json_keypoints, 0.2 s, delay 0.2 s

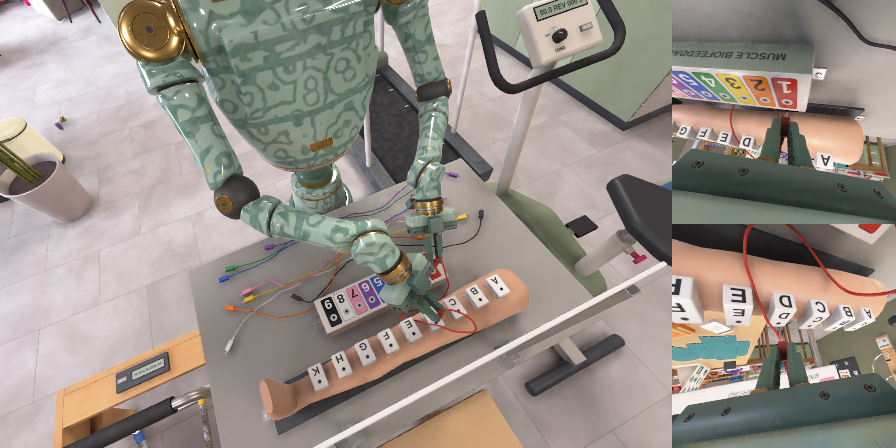R 595 53 169, 66 38 -65, -50 87 0, 11. L 468 150 96, 68 -19 -71, 26 97 -1, 11. Base. Camera 716 -163 825, -52 15 -84, 40 91 -9
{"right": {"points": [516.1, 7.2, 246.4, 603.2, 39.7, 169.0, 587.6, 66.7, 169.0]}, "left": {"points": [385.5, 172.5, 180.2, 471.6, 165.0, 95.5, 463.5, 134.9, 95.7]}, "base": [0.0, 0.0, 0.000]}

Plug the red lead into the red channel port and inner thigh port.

{"right": {"points": [516.7, 7.2, 232.0, 601.0, 44.4, 154.5, 590.9, 61.8, 154.5]}, "left": {"points": [387.4, 170.8, 168.8, 472.0, 157.9, 84.0, 466.8, 138.6, 84.1]}, "base": [0.2, 0.2, 0.000]}
